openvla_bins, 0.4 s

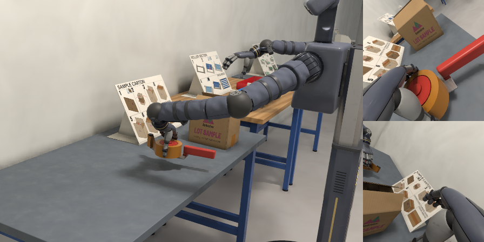R 270 -254 2224, -46 88 11, -84 -39 -38, 89, tips 15 -5 124, 21 99 125, 4 99 125, -13 99 121, -28 99 105. L -52 111 1755, -3 92 39, -30 37 -88, 96, tips 15 2 125, 21 -117 117, 4 -115 120, -13 -111 119, -28 -110 99. Base. Camera 1446, 7 -96 -27

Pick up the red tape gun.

123 130 107 129 101 124 235 128 128 128 128 128 128 128 128 128 128 128 128 128 128 128 136 60 149 127 125 126 234 128 128 128 128 128 128 128 128 128 128 126 128 128 128 128 128 128 128
